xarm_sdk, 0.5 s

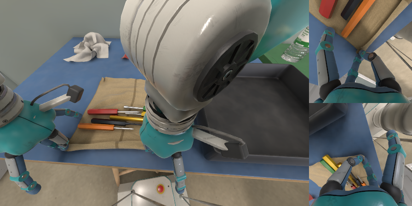R 229 -43 24, 0 0 -100, -18 98 0, 0, tips 0 1 123, 76 0 121, 0 11 127, -76 0 121. L 265 177 22, 0 -1 -100, -26 -97 1, 0, tips 0 5 125, 76 0 122, 0 -5 127, -75 0 122. Base. Head -9 52. Camera 151 -11 277, 61 -9 -79, -15 -99 0
right.set_servo_cartesian([229.5, -43.4, 23.5, -179.8, -0.1, -169.9])
right.set_gripper_position(0)
right.move_thumb(0.0, 1.3, 123.0)
right.move_index(75.8, 0.0, 121.4)
right.move_middle(0.0, 11.5, 127.0)
right.move_ring(-75.9, 0.0, 121.4)
left.set_servo_cartesian([264.8, 177.2, 21.6, 179.4, 0.0, -15.0])
left.set_gripper_position(0)
left.move_thumb(0.0, 4.8, 124.8)
left.move_index(75.6, 0.0, 121.6)
left.move_middle(0.0, -4.5, 127.2)
left.move_ring(-75.2, 0.0, 121.7)
base.move(0.0, 0.0, 0.0)
head.move(-8.6, 51.7)

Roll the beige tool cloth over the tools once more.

right.set_servo_cartesian([227.8, -43.0, 21.3, -179.8, -0.2, -156.4])
right.move_thumb(0.0, 15.1, 114.2)
right.move_index(75.5, 0.0, 121.5)
right.move_middle(0.0, -17.6, 108.0)
right.move_ring(-74.9, 0.0, 122.4)
left.set_servo_cartesian([263.6, 177.5, 20.3, 179.5, 0.0, -15.0])
left.move_thumb(0.0, -13.2, 113.5)
left.move_index(76.3, 0.0, 121.3)
left.move_middle(0.0, 24.5, 109.0)
left.move_ring(-75.3, 0.0, 121.7)
base.move(0.1, 0.0, 0.0)
